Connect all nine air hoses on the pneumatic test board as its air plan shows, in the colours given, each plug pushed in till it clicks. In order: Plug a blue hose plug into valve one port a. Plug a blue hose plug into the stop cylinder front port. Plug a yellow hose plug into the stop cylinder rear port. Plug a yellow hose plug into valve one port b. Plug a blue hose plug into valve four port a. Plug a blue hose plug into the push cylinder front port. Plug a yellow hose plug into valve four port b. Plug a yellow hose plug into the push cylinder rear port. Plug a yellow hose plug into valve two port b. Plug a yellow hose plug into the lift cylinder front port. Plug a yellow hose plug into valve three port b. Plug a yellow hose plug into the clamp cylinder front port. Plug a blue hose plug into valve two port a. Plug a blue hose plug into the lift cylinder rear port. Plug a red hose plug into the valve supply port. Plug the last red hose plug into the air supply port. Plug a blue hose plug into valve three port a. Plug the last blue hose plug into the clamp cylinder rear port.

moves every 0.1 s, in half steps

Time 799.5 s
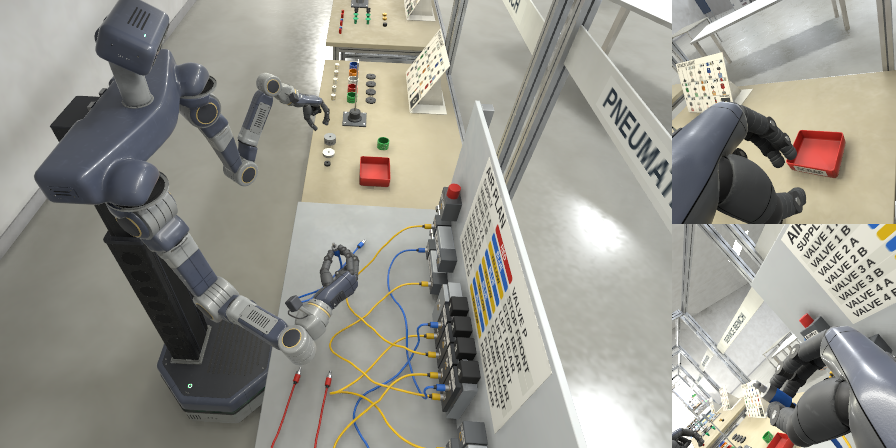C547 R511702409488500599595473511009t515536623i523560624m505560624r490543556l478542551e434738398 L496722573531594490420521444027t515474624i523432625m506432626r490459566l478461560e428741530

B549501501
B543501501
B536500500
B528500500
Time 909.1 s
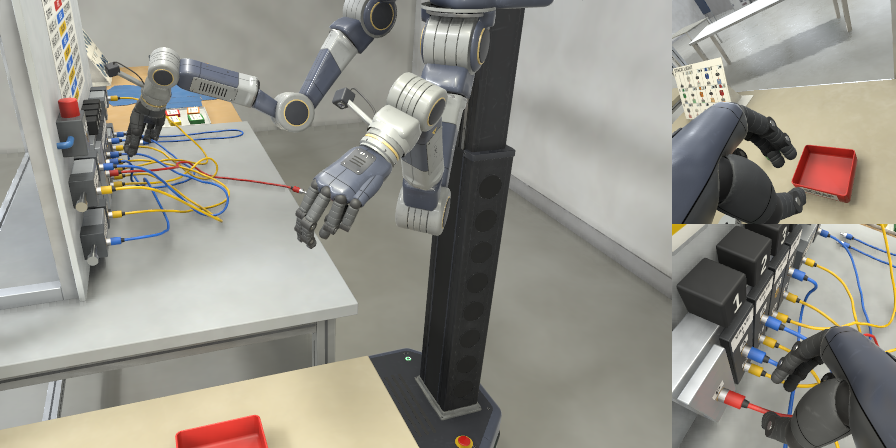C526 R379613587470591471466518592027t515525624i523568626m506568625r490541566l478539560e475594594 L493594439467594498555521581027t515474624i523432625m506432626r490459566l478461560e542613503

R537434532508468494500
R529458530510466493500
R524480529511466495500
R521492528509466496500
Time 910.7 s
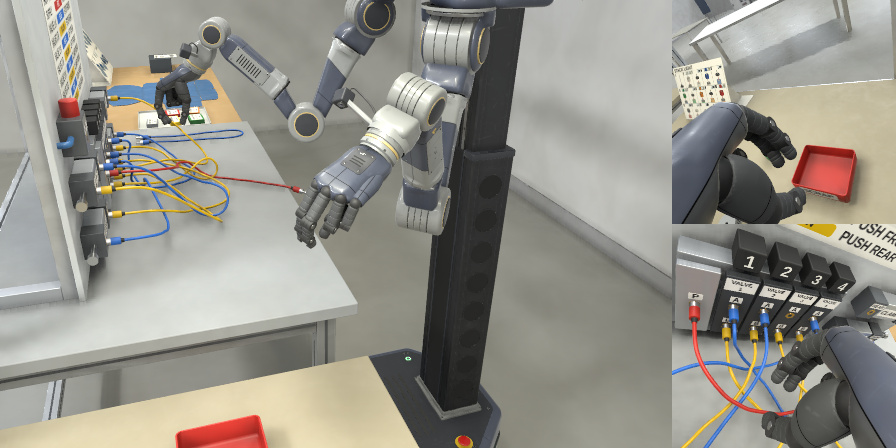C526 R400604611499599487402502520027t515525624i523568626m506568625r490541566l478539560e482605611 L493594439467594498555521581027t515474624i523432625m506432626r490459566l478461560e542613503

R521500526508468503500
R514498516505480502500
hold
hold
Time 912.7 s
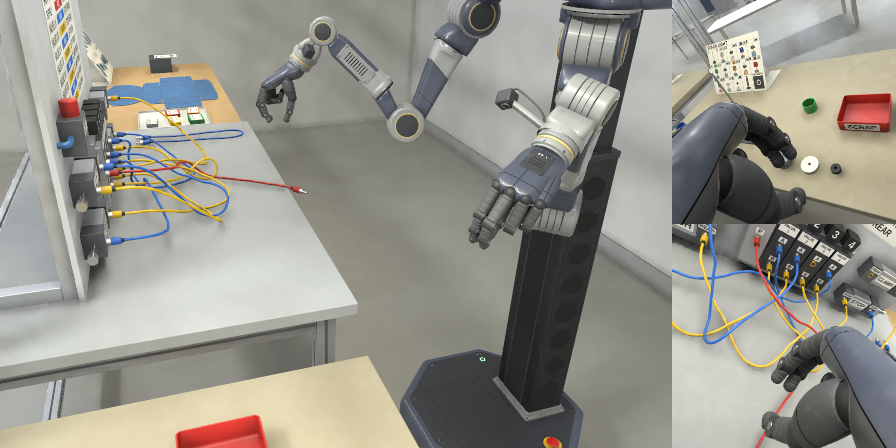C526 R463603614499600491400500505027t515525624i523568626m506568625r490541566l478539560e543606613 L554593438467594498555521581027t515474624i523432625m506432626r490459566l478461560e601613502

hold
hold
hold
hold
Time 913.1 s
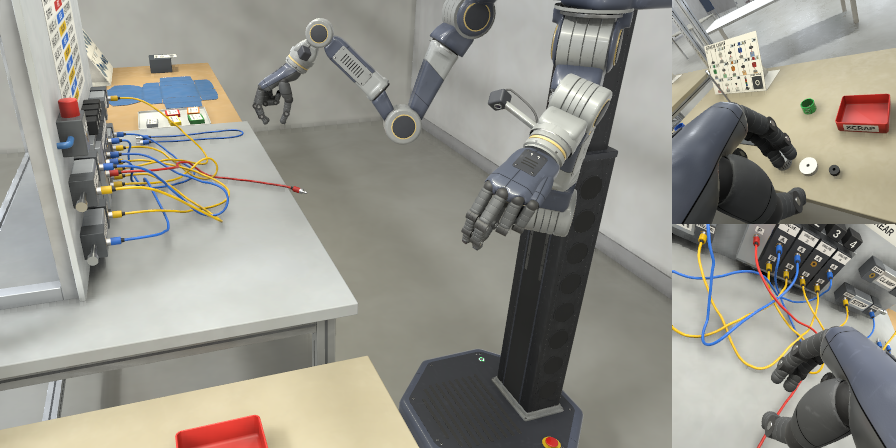C526 R462604614499600491400500505027t515525624i523568626m506568625r490541566l478539560e543606613 L552594439467594498555521581027t515474624i523432625m506432626r490459566l478461560e600613502

hold
hold
hold
hold
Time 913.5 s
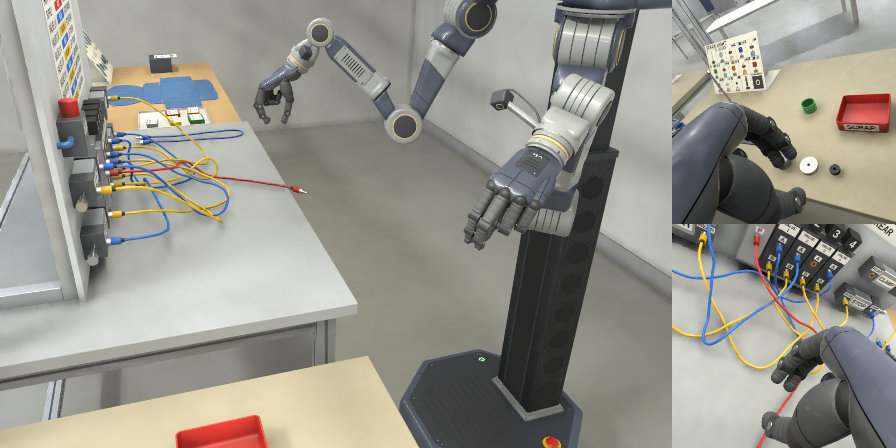C526 R462604614499600491400500505027t515525624i523568626m506568625r490541566l478539560e543606613 L552594438467594498555521581027t515474624i523432625m506432626r490459566l478461560e601613502

R510510508503484503500t500498500i500502500m500503500
R518520516507470506500
R519524518507466506500m500502500
R519524518507464506500
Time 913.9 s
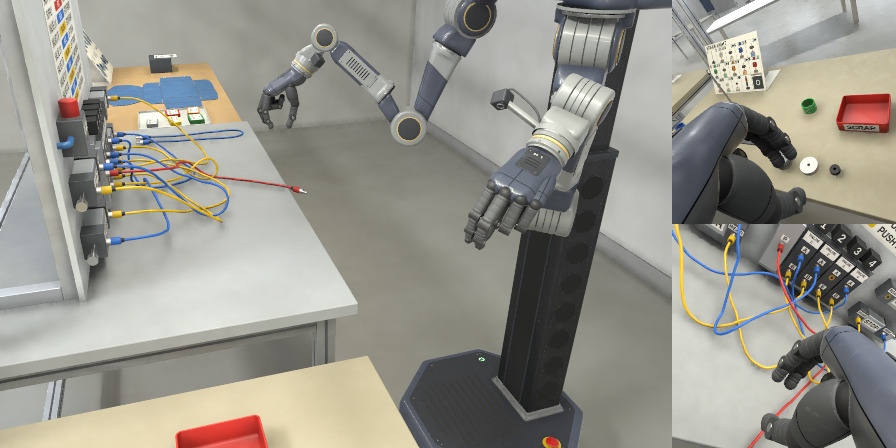C526 R465608617497600496401497484031t515524624i523570626m506571625r490541566l478539560e547609616 L552594439467594498555521581027t515474624i523432625m506432626r490459566l478461560e601613502

R519526518507464506500
R517526518508464507500
R519526518506464508500
R519526518503466507500
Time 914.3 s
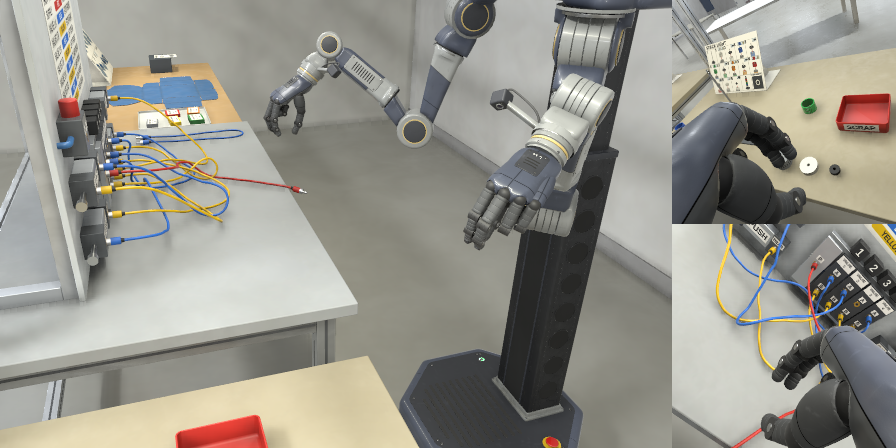C526 R468614620492600500410493457031t515524624i523570626m506571625r490541566l478539560e552611619 L552594438467594498555521581027t515474624i523432625m506432626r490459566l478461560e601613502

R519524518503466507500
R519524518504466509500
R519526518504466509500
R518526516503466507500
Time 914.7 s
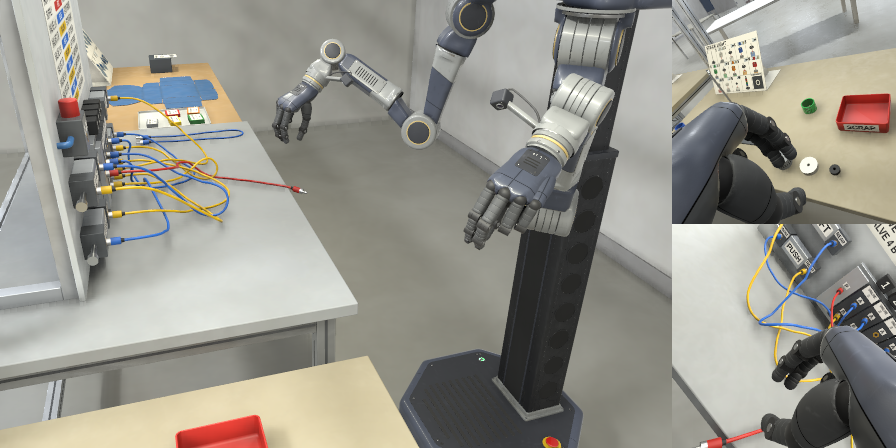C526 R472620624486599500425489435031t515524624i523570626m506570625r490541566l478539560e556613621 L552594439467594498555521581027t515474624i523432625m506432626r490459566l478461560e601613502

R519524518503466507500
R519524518502466510500
R519526518501466511500
R519526518500466509500
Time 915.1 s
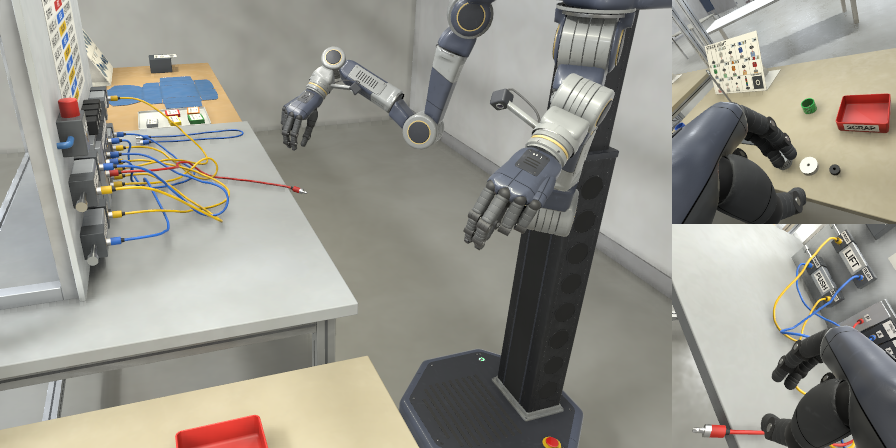C526 R476625627479598497445486418031t515524624i523570626m506571625r490541566l478539560e558613623 L552594439467594498555521581027t515474624i523432625m506432626r490459566l478461560e601613502

R520526519502466508500
R517526518500466509500
R515532517500466509500
R513540514501466511500
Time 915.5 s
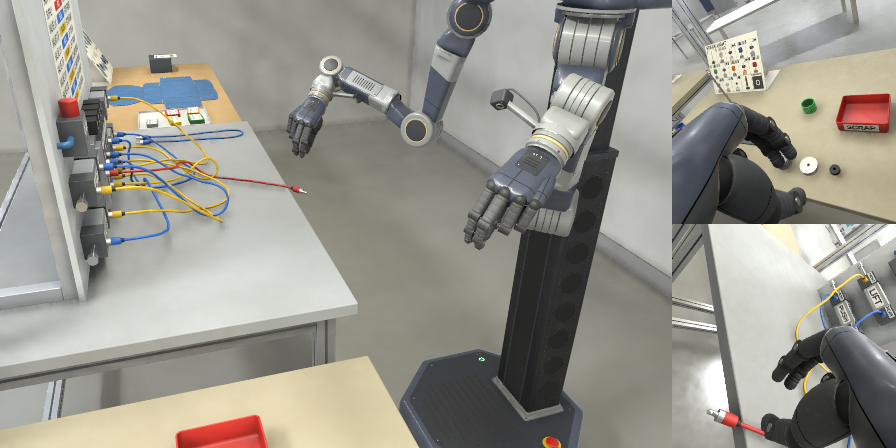C526 R478631631475596492466483408031t515524624i523570626m506571625r490541566l478539560e557613625 L552594439467594498555521581027t515474624i523432625m506432626r490459566l478461560e601613502

R510552508502470510500
R506556504502476508500
R503538501502486504500
R503512501501494502500
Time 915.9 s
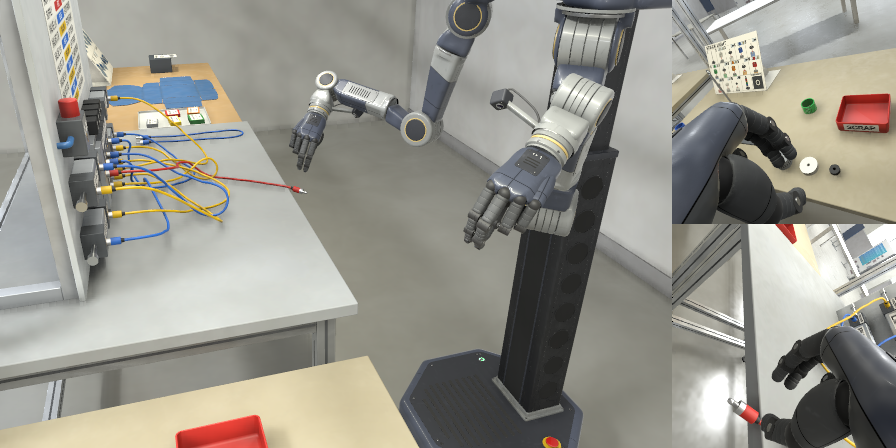C526 R479642631471595488484483403031t515524624i523570626m506571625r490541566l478539560e557613627 L552594439467594498555521581027t515474624i523432625m506432626r490459566l478461560e601613502

hold
hold
R493516503491500495500
R485532507481500491500
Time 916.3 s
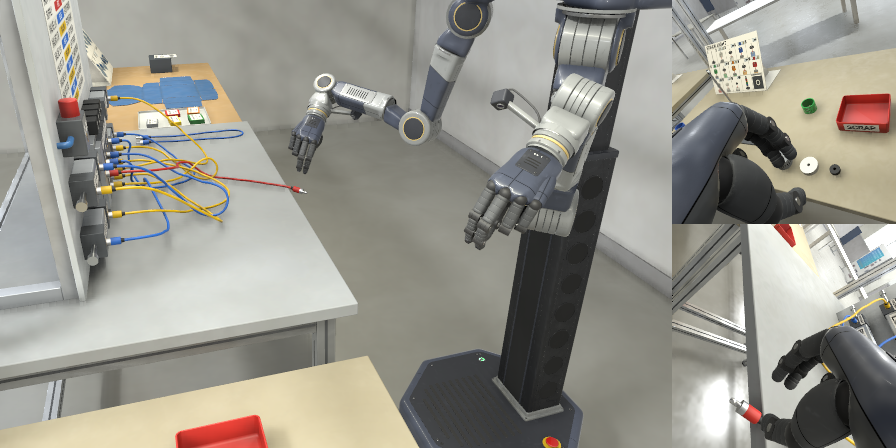C526 R479643632472595485485480403031t515524624i523570626m506571625r490541566l478539560e556613627 L552594438467594498555521581027t515474624i523432625m506432626r490459566l478461560e601613502

R482536508476498491500
R484536508477498493500
R485534507479498492500
R489530505483498492500
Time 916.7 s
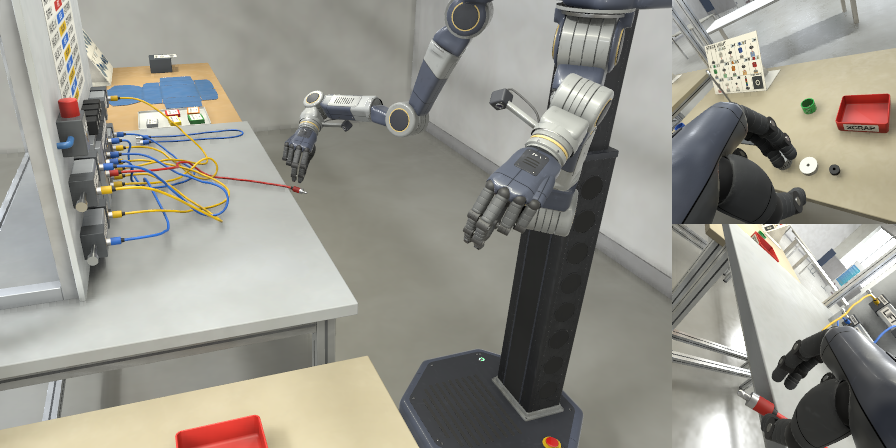C526 R475651632479592468484465408031t515524624i523570626m506570625r490541566l478539560e548609632 L552594439467594498555521581027t515474624i523432625m506432626r490459566l478461560e601613502

R494516501490498498500
R500504500497500499500
hold
hold
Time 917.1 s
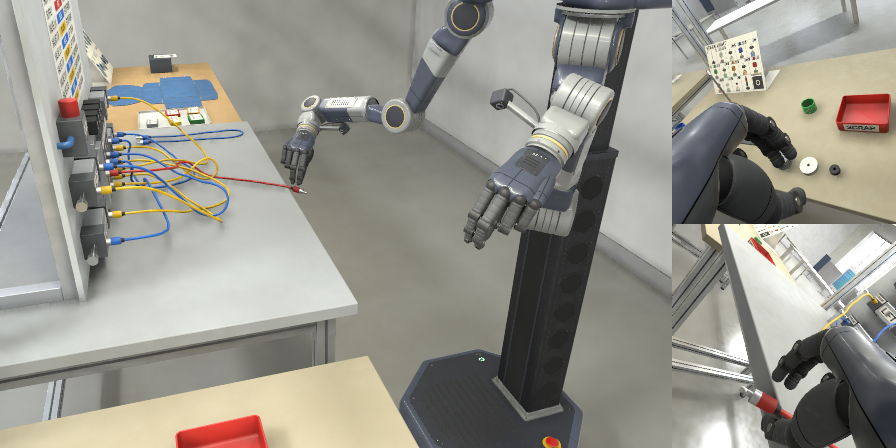C526 R474653632481591464484461409031t515524624i523570626m506571625r490541566l478539560e545607634 L552594439467594498555521581027t515474624i523432625m506432626r490459566l478461560e601613502

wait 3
R502498499
hold
hold
R502500499
hold
R501504497
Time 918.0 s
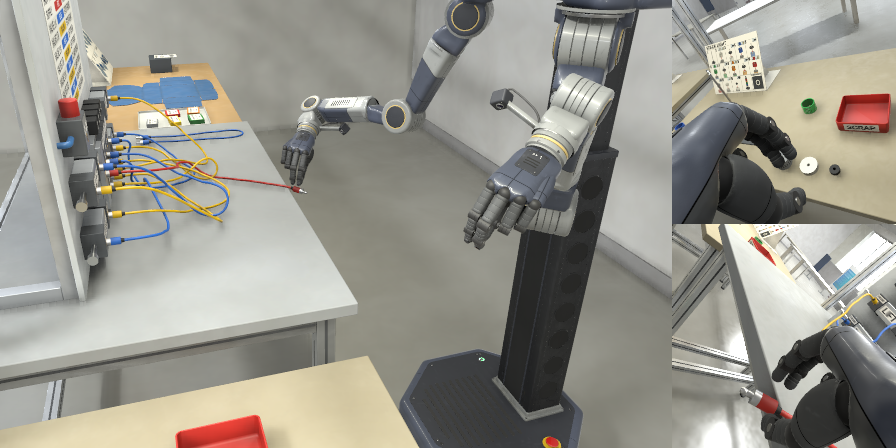C526 R474654632481591464484461409031t515524624i523570626m506571625r490541566l478539560e546607633 L552594439467594498555521581027t515474624i523432625m506432626r490459566l478461560e601613502

R500512496498500501500
R498518492497498499500
R497520493
R497516495498500501500
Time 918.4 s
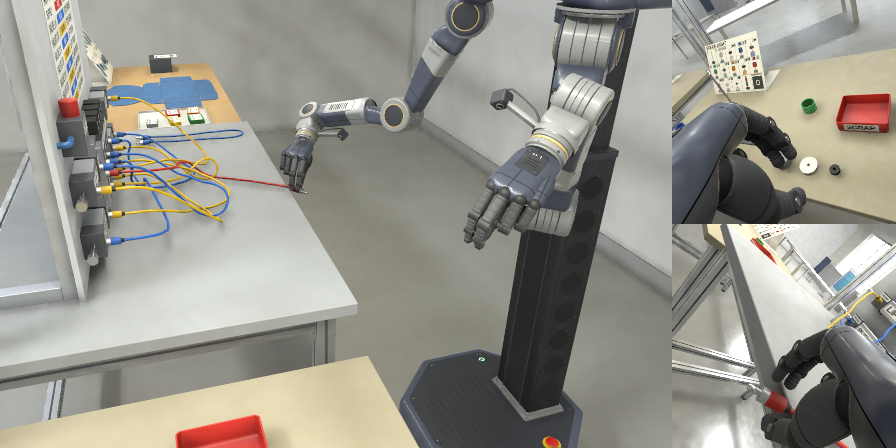C526 R474657631482591463485460410031t515524624i523570626m506570625r490541566l478539560e544607634 L552594439467594498555521581027t515474624i523432625m506432626r490459566l478461560e601613502

hold
R502500499500500500500
R503498501
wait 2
Rt500505500i500495500m500496500
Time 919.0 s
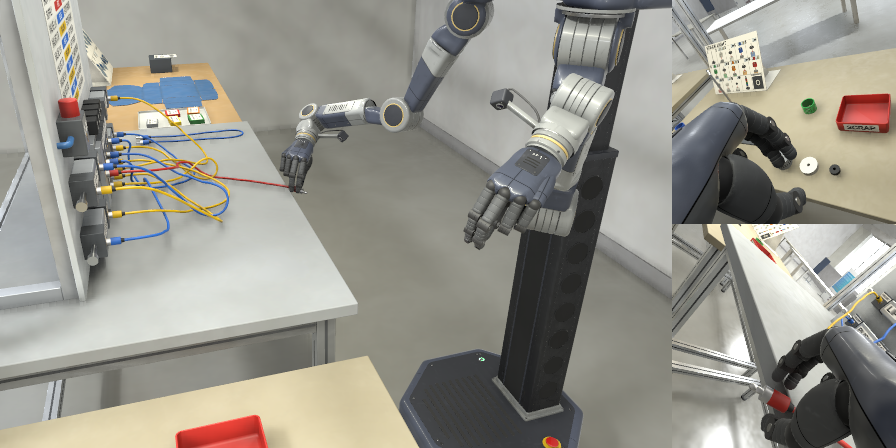C526 R473658630482591462485459410031t515524624i523570626m506571625r490541566l478539560e544607634 L552594439467594498555521581027t515474624i523432625m506432626r490459566l478461560e601613502

Ri500494500m500495500
Rt500505500i500494500m500495500
Rt500504500i500494500m500495500
Rt500504500i500494500m500495500
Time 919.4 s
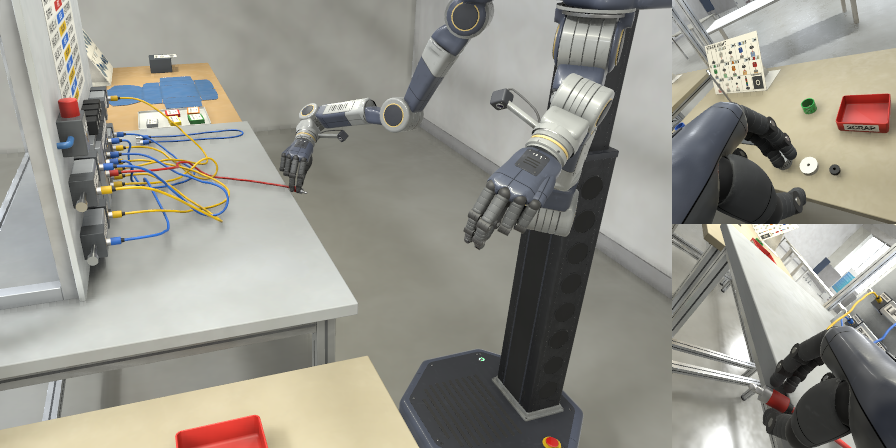C526 R473658630482591462485459410020t515529624i524563626m506566626r490541566l478539560e544607634 L552594439467594498555521581027t515474624i523432625m506432626r490459566l478461560e601613502

Rt500504500i500494500m500494500
Rt499504500i500494500m500494500
Rt499499500i500498499m500493499
Rm500493499
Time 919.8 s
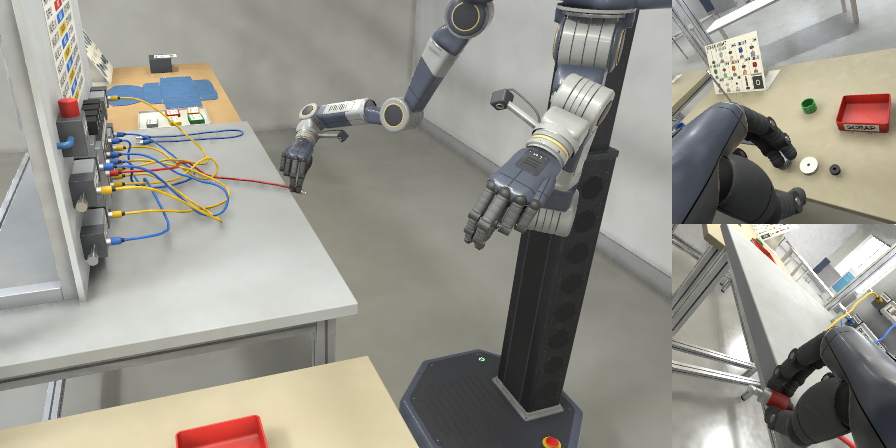C526 R473658630482591462485459410013t515531625i524558626m507560626r490541566l478539560e544607634 L552594439467594498555521581027t515474624i523432625m506432626r490459566l478461560e601613502

Rt501503499i500496499m500499499
Rt502515496i499492498m499496498r500500499l501500499
Rt502524492i498489496m499493496r500500497l501500497
Rt503528489i497486494m499489494
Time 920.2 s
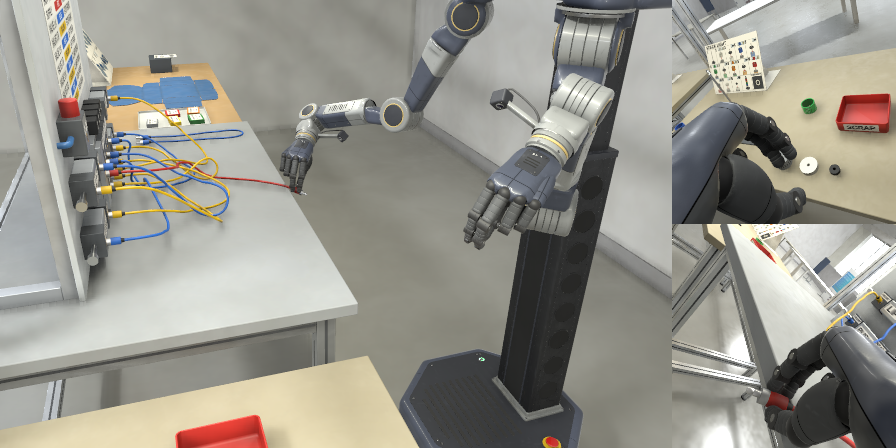C526 R473658630482591462485460410010t515532624i524556626m506559625r490541565l479539559e544607634 L552594439467594498555521581027t515474624i523432625m506432626r490459566l478461560e601613502

Rr500500497
R501498502t504526490r500500497l500500498
R503484512502504499500m499489495l501500498
R507466525506508499500r500500497l501501498
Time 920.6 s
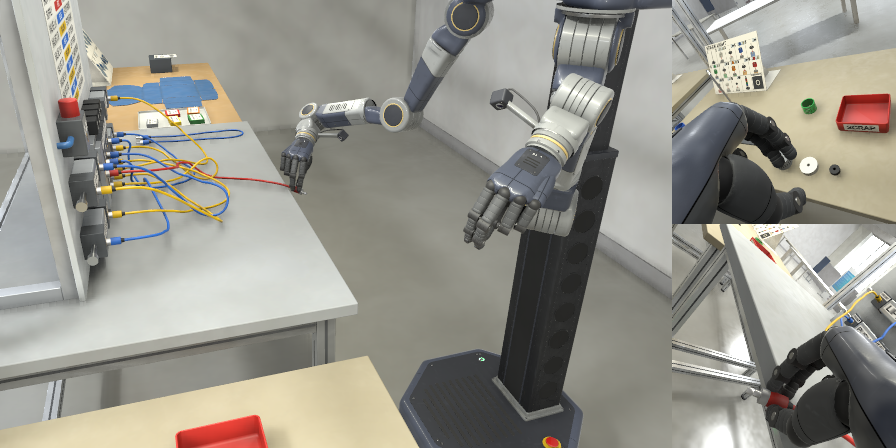C526 R473657631482591463483460410009t514533624i525556625m506558625r490540561l479539556e545607634 L552594439467594498555521581027t515474624i523432625m506432626r490459566l478461560e601613502

R502460543510510498500r500500497l500501498
R494464558512512497500
R483474567512514497500r500501497l500500498
R477484570512516497500
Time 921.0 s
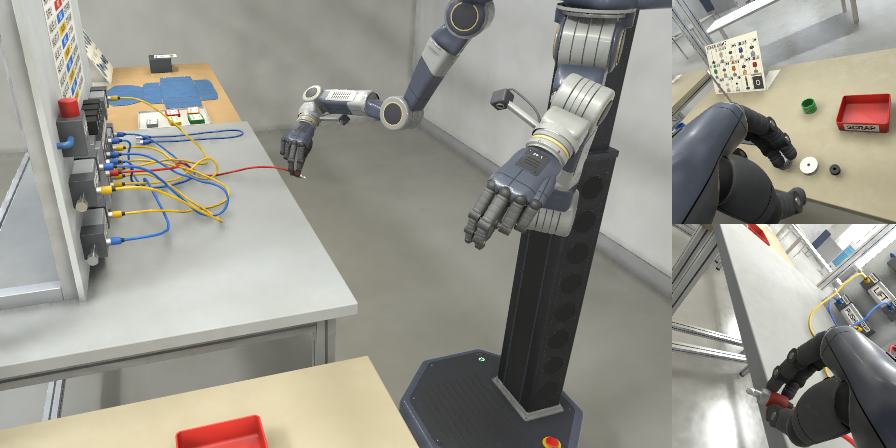C526 R472650643481594472474468409009t514533624i525556625m506558625r490541558l479540553e544606637 L552594439467594498555521581027t515474624i523432625m506432626r490459566l478461560e601613502

R475490571514514496500i496486494l500501498
R474490573514514498500
R473488572513514499500r499501499
R475488571512516497500
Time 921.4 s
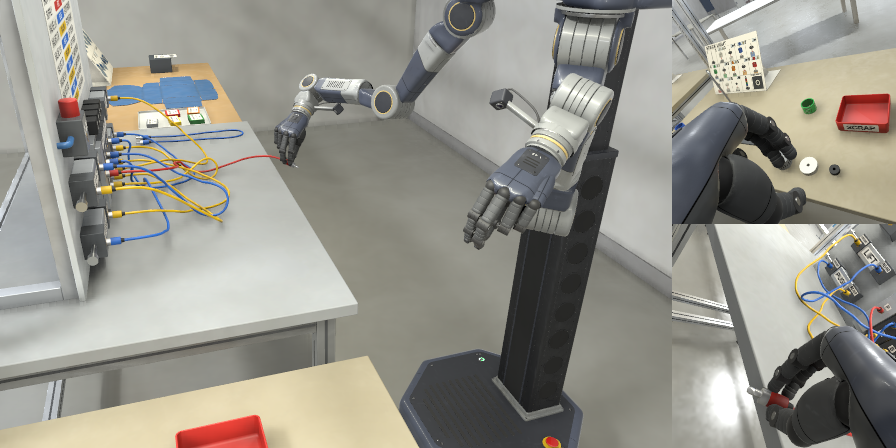C526 R466648658480596482465476409009t514533624i523556625m506558625r490541557l478541551e538600644 L552594439467594498555521581027t515474624i523432625m506432626r490459566l478461560e601613502

R475490571513516494500i498485494r500502499
R474490569513514494500t503514494i499491497m500495498
R483492545510508498500t500492504i501503502m501505504r500499504l501499503
R495496518504504500500t500496504i500500502m501501504r500497510l501498508
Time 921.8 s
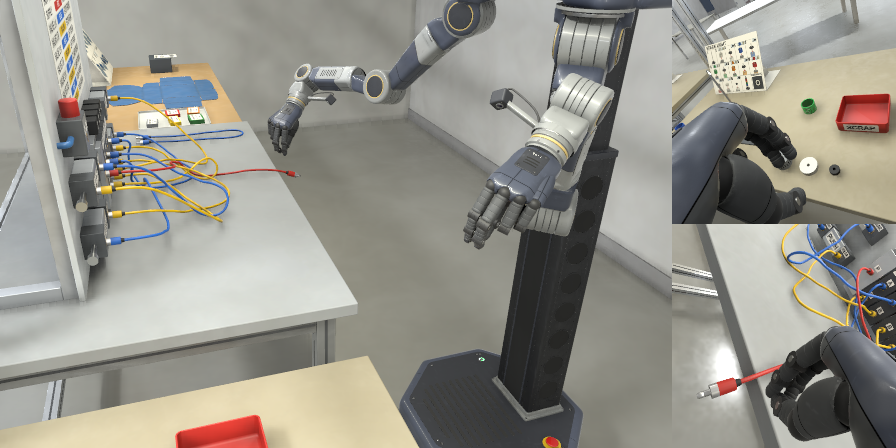C526 R461646674483598493454486412000t516544622i524551624m506551623r490543557l478541552e534593652 L552594439467594498555521581027t515474624i523432625m506432626r490459566l478461560e601613502

Rt499498503i500499501m501500503
Rt500503501m500497501l500499505
Rt501511496i498494497m499495497r500500501l500500501
Rt502517493i498492496m499492495r500500497l500500498
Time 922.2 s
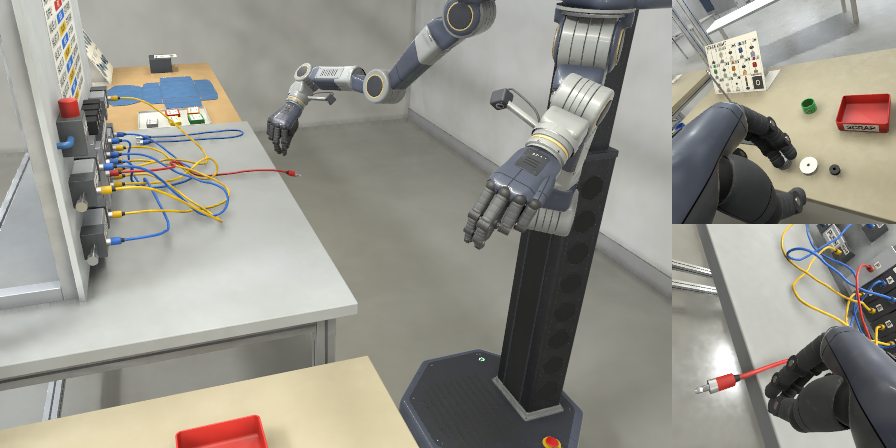C526 R460646674483598494454486412000t515542625i524550625m506551626r490540566l479539559e534593652 L552594439467594498555521581027t515474624i523432625m506432626r490459566l478461560e601613502

Rt502522490i497490495m499490494
R504498498502496499500t503523489i497489495m499489494l501500498
R508500490508486498500t502512494i498497498m500497497r500500501l501500500
R514502483516476497500t501492500i500510501m501511501r500500502l500500502
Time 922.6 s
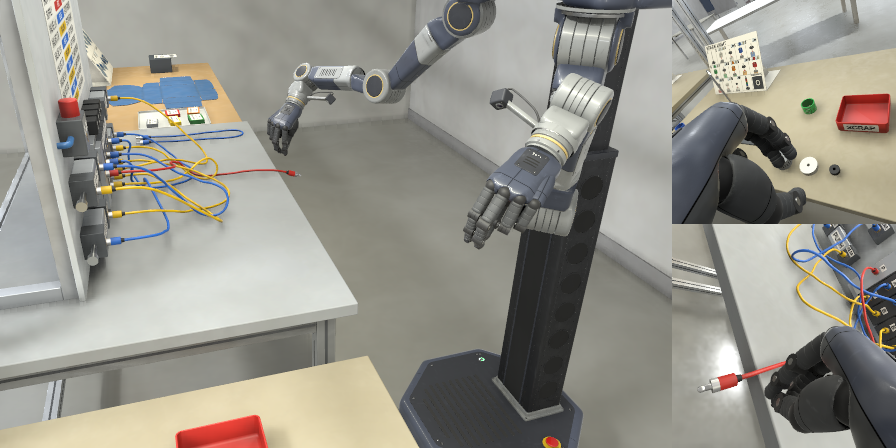C526 R461647674483598495456488411000t515546623i524550625m504549624r490540563l479539557e534593652 L552594439467594498555521581027t515474624i523432625m506432626r490459566l478461560e601613502

R517504479519470498500t501481502i500520502m502521503
R517504479519468498500t500479502i501514500m501517501r500500502
R517504479519468498500i500511500m501511501l500500501
R517502479520470500500
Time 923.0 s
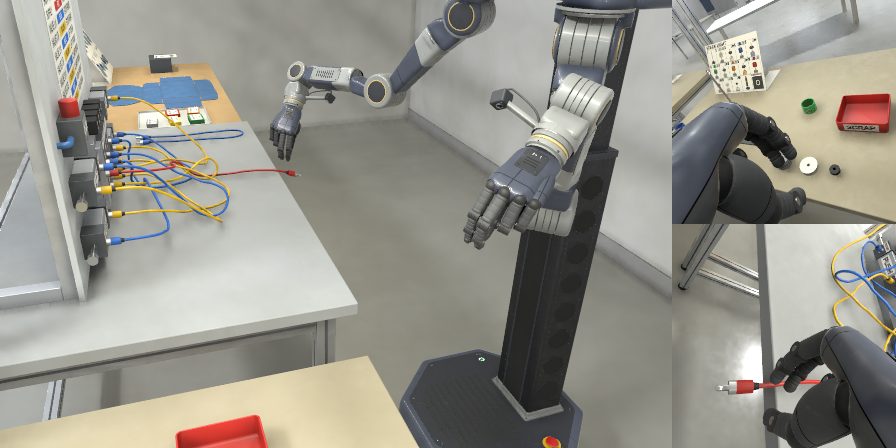C526 R464648669485599506480503402025t515527624i525567625m506568625r490540565l479539559e534595649 L552594439467594498555521581027t515474624i523432625m506432626r490459566l478461560e601613502

R517504479521470502500m500501500
R517504479519470502500
R517504479519470502500
R518504481520468504500
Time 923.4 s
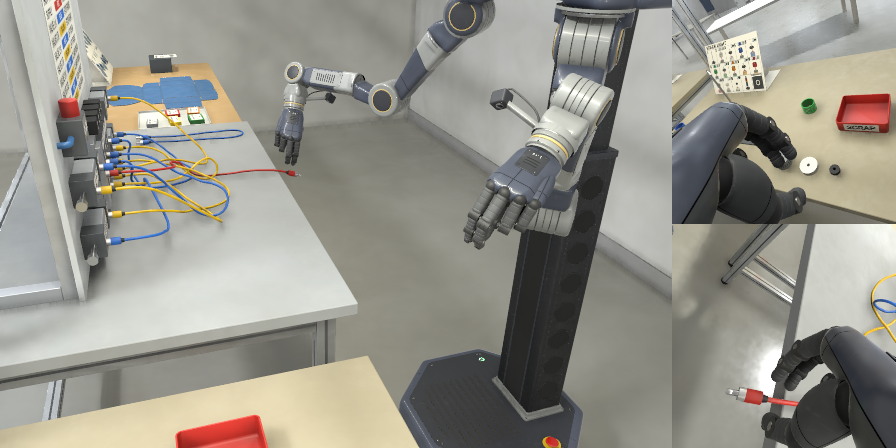C526 R467649665481597517503518402029t515525624i524569626m506569625r490540566l479539559e537599645 L552594439467594498555521581027t515474624i523432625m506432626r490459566l478461560e601613502

R518504481518468505500
R517504484516472506500
R511502491508484503500
hold
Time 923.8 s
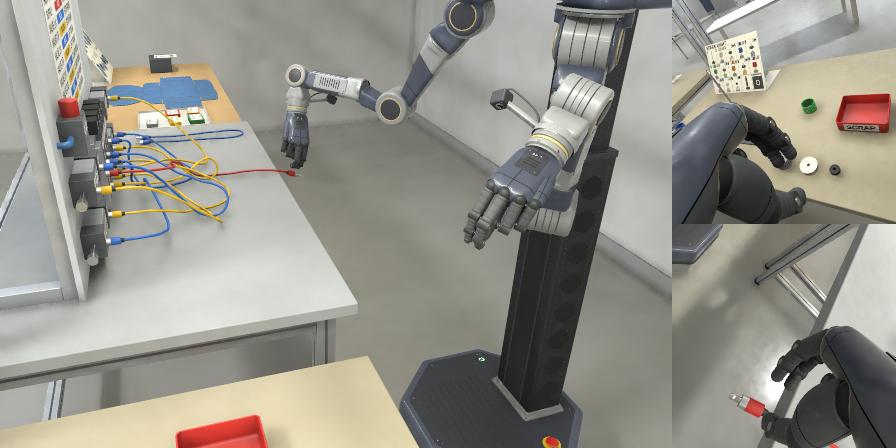C526 R470650662473594523520529406029t515525624i524569626m506569625r490540566l479539559e541603642 L552594439467594498555521581027t515474624i523432625m506432626r490459566l478461560e601613502

R503500501500500500500
hold
hold
R495516504
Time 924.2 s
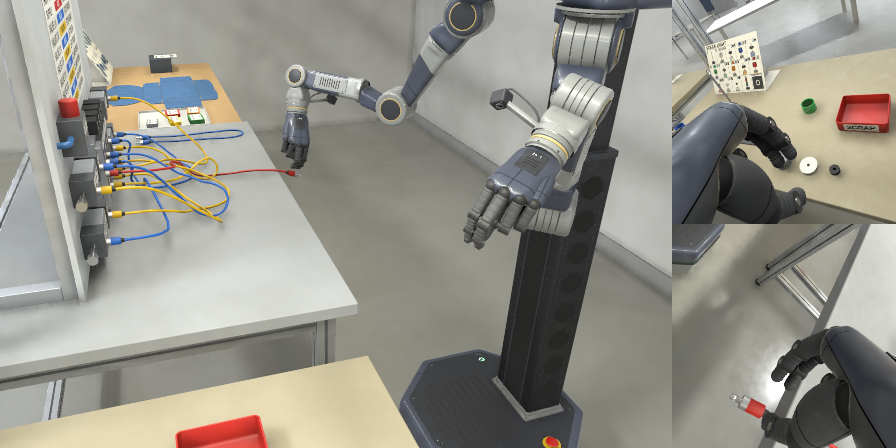C526 R470650662473594523521529407029t515525624i524569626m506569625r490540566l479539559e541603642 L552594439467594498555521581027t515474624i523432625m506432626r490459566l478461560e601613502

R491534509
R490540511501500497500
R492538510
R493532508
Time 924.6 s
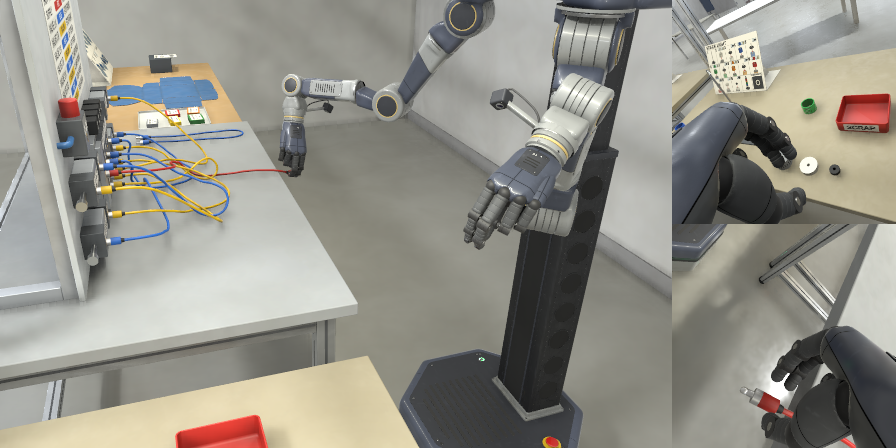C526 R468658664475594524521529407029t515525624i524569626m506569625r490540566l479539559e539601644 L552594439467594498555521581027t515474624i523432625m506432626r490459566l478461560e601613502

R496524506
R498510505
R501502502500500500500
hold
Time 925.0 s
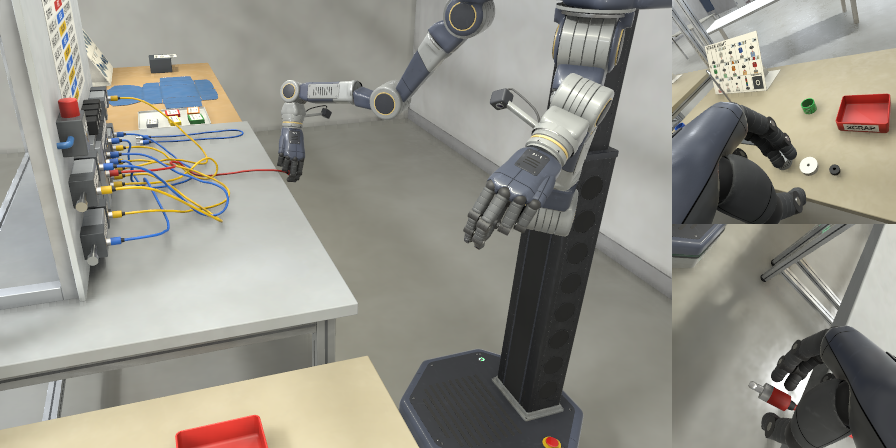C526 R467662665475594524521529407029t515525624i524569626m506569625r490540566l479539559e537599644 L552594439467594498555521581027t515474624i523432625m506432626r490459566l478461560e601613502

hold
Rt500505500i500494500m500495500
hold
Rt500505500i500494500m500495500
Rt500504500i500494500m500495500
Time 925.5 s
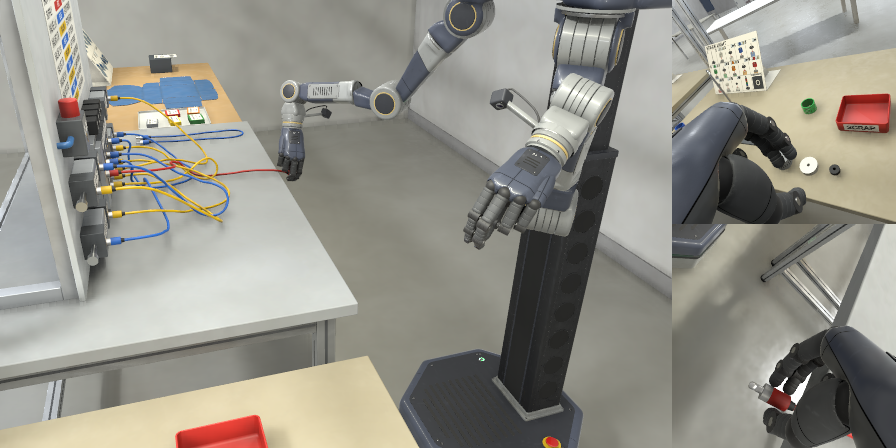C526 R467662665475594524521529407019t515530624i524563626m506564625r490540566l479539559e537599644 L552594439467594498555521581027t515474624i523432625m506432626r490459566l478461560e601613502

Rt500504500i500494500m500495500
Ri500494500m500495500
Rt499504500i499493500m500495500
Rt499499500i499498499m500495500
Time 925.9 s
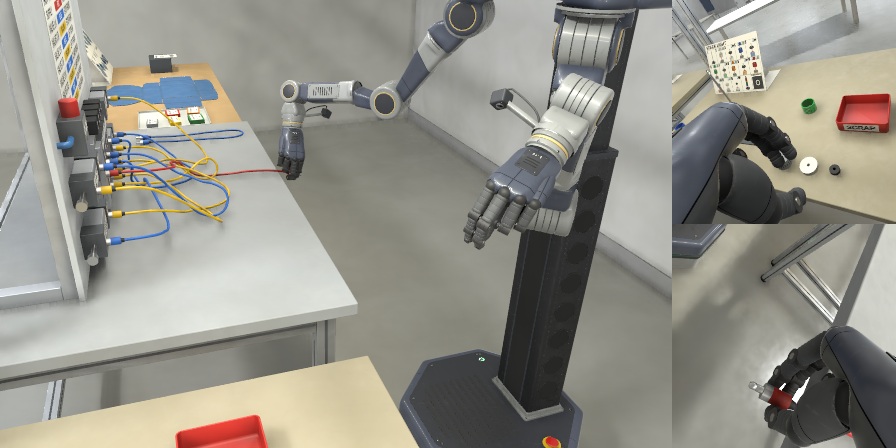C526 R467662665475594524521529407010t515532625i524557626m506558626r490540566l479539559e537599644 L552594439467594498555521581027t515474624i523432625m506432626r490459566l478461560e601613502

Rm500495500
Rm500497500
Rt501511497i499493498m500496497r500501499l500500499
Rt502521493i498488497m499493495r500500497l500500497
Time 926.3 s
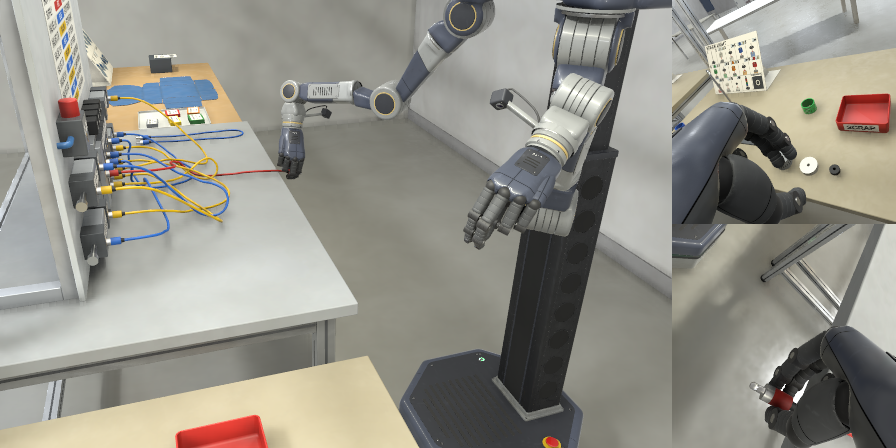C526 R467662665475594524521529407006t515533624i523555625m506554625r490540565l478539559e537599644 L552594439467594498555521581027t515474624i523432625m506432626r490459566l478461560e601613502

Rt503527490i498486496m499490494l501500497
Ri498489496r500500497
Rr500500497l501501498
Ri497490496l501501498
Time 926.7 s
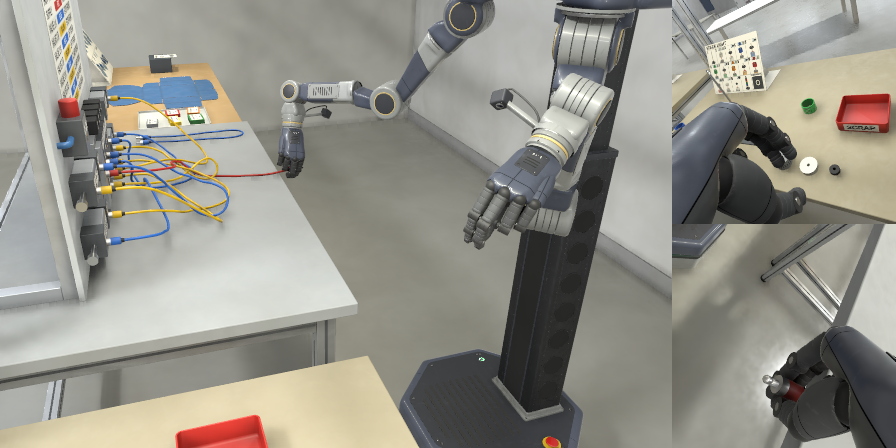C526 R467662665475594524521529407000t515544621i523550624m506550622r490540562l479539556e537599644 L552594439467594498555521581027t515474624i523432625m506432626r490459566l478461560e601613502

Rt502515493m500494497r500500497l500500498
Rr500500497l500500498
R510488507t503516493i497489495l500500498
R517474518m499493497r500501498l500501498
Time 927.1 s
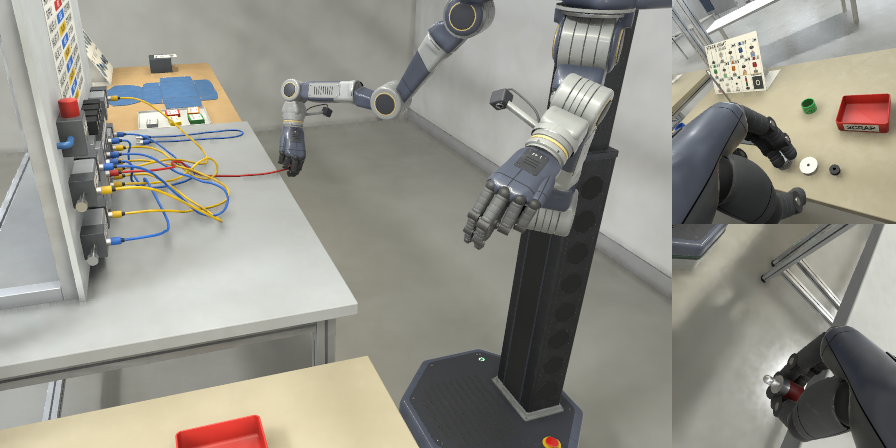C526 R467661666475594524521529407000t515544621i523550625m506549622r490540559l479540553e538600644 L552594439467594498555521581027t515474624i523432625m506432626r490459566l478461560e601613502

R522464529500502500500l500501498
R524460537i498488495r499501498
R518464544500504500500t503517493r499501499l500501499
R512468550500506500500l500501499
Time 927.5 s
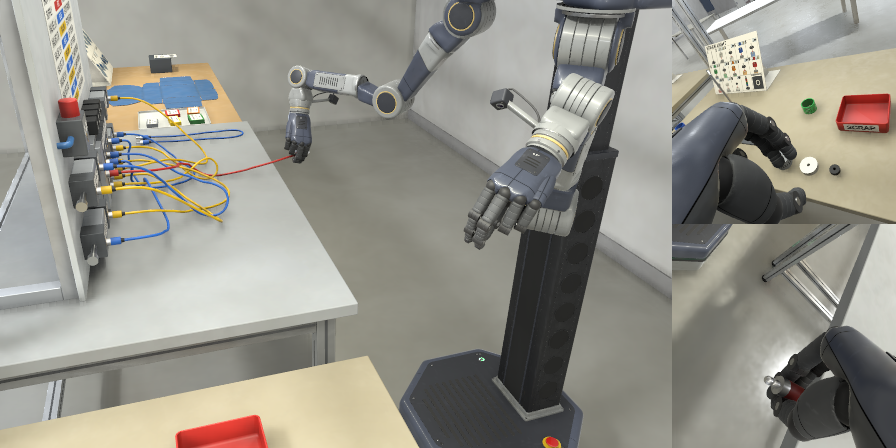C526 R471653674475594524519529406000t515544621i522550625m505548622r490541557l478541551e540600647 L552594439467594498555521581027t515474624i523432625m506432626r490459566l478461560e601613502

R508472551500508500500r500502499
R505474553500508500500i498487495
R503482536
R504490514500502500500t503518492
